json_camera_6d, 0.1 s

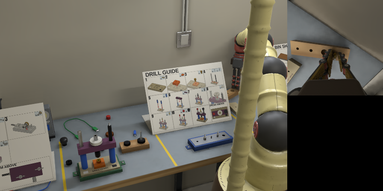R 555 -63 1703, 3 90 44, 60 -37 71, 19. Base. Camera 765, -3 -90 -44
{"arm": {"position": [0.555, -0.063, 1.703], "rotation": [-0.802, -0.243, 0.546, 0.596, -0.367, 0.714], "gripper": 0.019}, "base": [0.000, 0.000, 0.000]}

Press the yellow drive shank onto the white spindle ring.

{"arm": {"position": [0.555, -0.062, 1.703], "rotation": [-0.802, -0.243, 0.545, 0.596, -0.369, 0.713], "gripper": 0.000}, "base": [0.000, 0.000, 0.000]}
